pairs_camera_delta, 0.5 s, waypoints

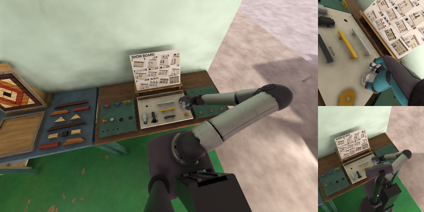R 210 -4 951, 0 50 86, -63 -67 39, 35, tips 16 21 124, 23 71 125, 6 72 125, -10 40 66, -21 39 59. Base. Head -12 60. Camera 1752, 0 -50 -87

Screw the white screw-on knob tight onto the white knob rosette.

position x=+10 y=+2 z=-1 rotation rx=+0.2 ry=-34.8 rz=-60.1 grip=-3 thumb thumb_x=-3 thumb_y=+3 thumb_z=+0 index index_x=+0 index_y=-1 index_z=+0 middle middle_x=+0 middle_y=+0 middle_z=+0 ring ring_x=+0 ring_y=+0 ring_z=+0 little little_x=-1 little_y=+0 little_z=-1 | base forward=+0 left=+0 turn_left=+0.0
